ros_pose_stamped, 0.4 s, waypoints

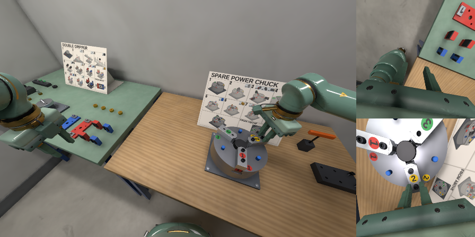R 431 -336 148, -1 0 -100, 99 13 -1, 20. L 348 376 196, -1 0 -100, 99 -17 -1, 42. Base. Camera 153 1 538, 69 1 -72, 1 -100 0
right_pose: {position: {x: 0.4310, y: -0.3355, z: 0.1479}, orientation: {x: -0.661, y: -0.751, z: 0.005, w: 0.004}}
right_gripper: {position: 0.0200}
left_pose: {position: {x: 0.3479, y: 0.3760, z: 0.1963}, orientation: {x: -0.764, y: -0.645, z: 0.003, w: 0.001}}
left_gripper: {position: 0.0416}
base: {forward: 0.0000, left: 0.0000, turn_left: 0.000}

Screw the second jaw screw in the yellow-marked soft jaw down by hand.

right_pose: {position: {x: 0.4310, y: -0.3358, z: 0.1483}, orientation: {x: -0.532, y: -0.847, z: 0.003, w: 0.005}}
right_gripper: {position: 0.0000}
left_pose: {position: {x: 0.3479, y: 0.3760, z: 0.1964}, orientation: {x: -0.764, y: -0.645, z: 0.003, w: 0.001}}
